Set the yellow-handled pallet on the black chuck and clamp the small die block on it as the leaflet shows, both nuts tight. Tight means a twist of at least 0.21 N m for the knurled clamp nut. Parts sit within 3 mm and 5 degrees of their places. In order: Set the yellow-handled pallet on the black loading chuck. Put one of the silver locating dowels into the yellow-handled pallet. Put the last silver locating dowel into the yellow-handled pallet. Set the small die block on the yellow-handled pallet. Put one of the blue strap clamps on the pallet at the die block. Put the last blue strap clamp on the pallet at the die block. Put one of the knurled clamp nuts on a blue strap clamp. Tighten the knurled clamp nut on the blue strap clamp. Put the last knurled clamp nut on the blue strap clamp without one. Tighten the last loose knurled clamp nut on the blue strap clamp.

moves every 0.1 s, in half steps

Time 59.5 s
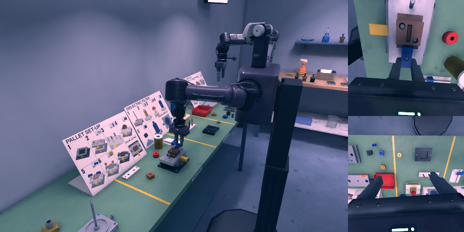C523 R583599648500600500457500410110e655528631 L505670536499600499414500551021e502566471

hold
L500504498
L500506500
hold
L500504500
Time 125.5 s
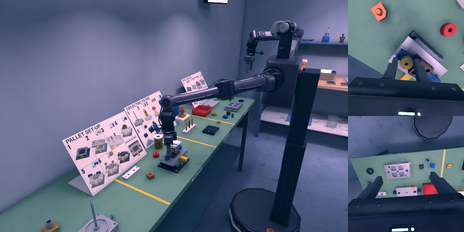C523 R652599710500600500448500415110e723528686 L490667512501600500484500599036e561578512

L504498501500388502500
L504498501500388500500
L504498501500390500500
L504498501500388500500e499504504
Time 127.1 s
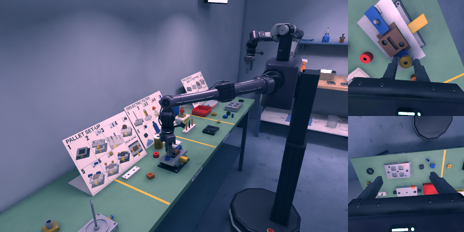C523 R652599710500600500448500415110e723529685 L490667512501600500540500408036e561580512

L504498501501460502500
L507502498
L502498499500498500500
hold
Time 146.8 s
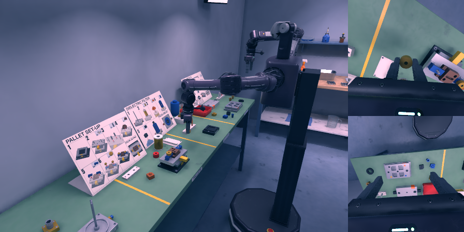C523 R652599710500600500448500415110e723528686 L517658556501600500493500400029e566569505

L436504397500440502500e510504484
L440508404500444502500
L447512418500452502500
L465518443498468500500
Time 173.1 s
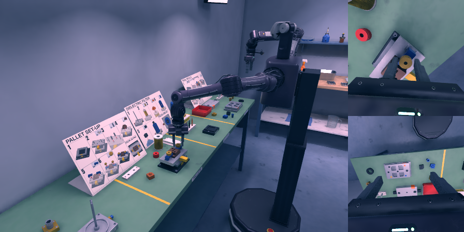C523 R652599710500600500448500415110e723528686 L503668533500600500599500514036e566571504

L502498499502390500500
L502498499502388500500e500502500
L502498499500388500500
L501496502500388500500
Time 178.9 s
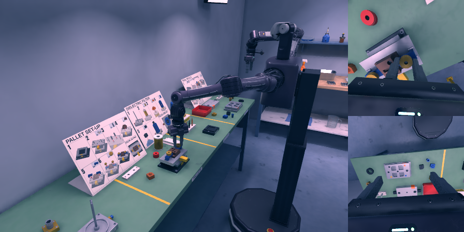C523 R652599710500600500448500415110e723529686 L503668533501600500593499536029e566572504

L502498500500552502500
L502498500500554502500
L504498501500554500500
L504498501500554500500
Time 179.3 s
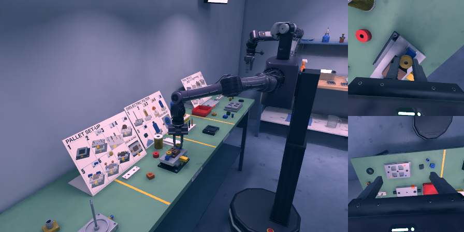C523 R652599710500600500448500415110e723529686 L503668533500600500600500497029e566571504

L504498501500550500500
L504498501500532500500
hold
hold
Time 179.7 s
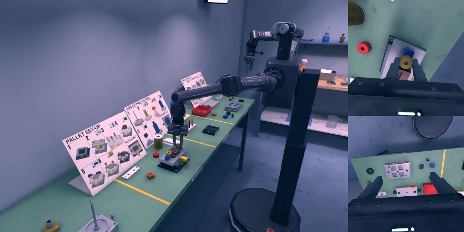C523 R652599710500600500448500415110e723529686 L503668533500600500597500475029e566570504

L504498499500502500515
L504498499500502500514
hold
hold
hold
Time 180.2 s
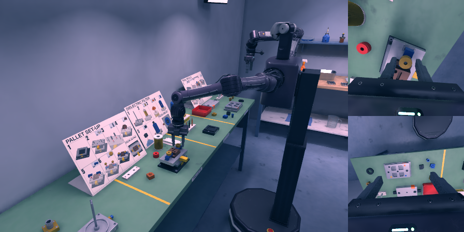C523 R652599710500600500448500415110e723529686 L504668533500600500597500474044e566570504

hold
hold
hold
L502484500500500500540
L502466500500500500540
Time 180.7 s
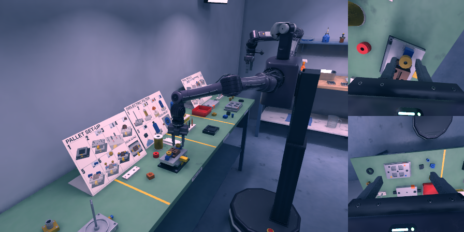C523 R652599710500600500448500415110e723529686 L504668533500600500597500474043e566570504

L502444499500500500540
L504426499500500500540e505474497
L504418501500500500540
L504422501500500500540
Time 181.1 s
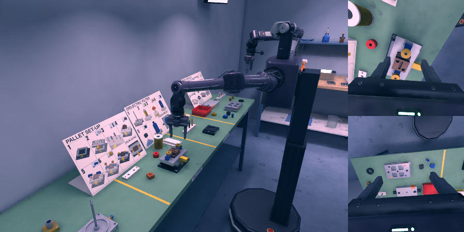C523 R652599710500600500448500415110e723528686 L503652533500600500597500474077e568565502

L502442499498500500533
L502462500
L502480500
hold
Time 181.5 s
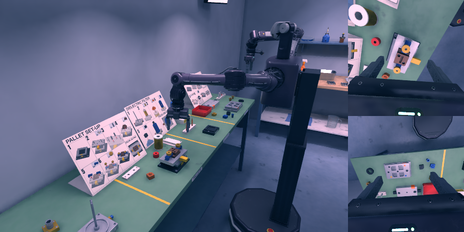C523 R652599710500600500448500415110e723528686 L503643533500600500597500474107e569563502

hold
hold
hold
hold
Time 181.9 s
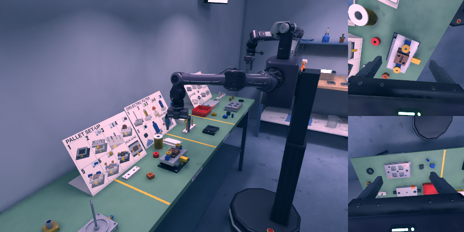C523 R652599710500600500448500415110e723528686 L503643533500600500597500474110e569563502

hold
hold
hold
hold
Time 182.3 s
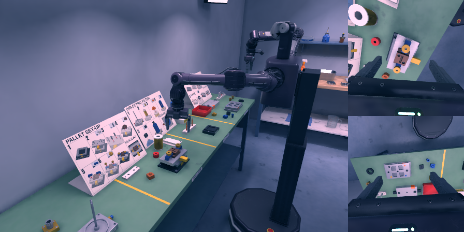C523 R652599710500600500448500415110e723528686 L503643533500600500597500474110e569563502

done
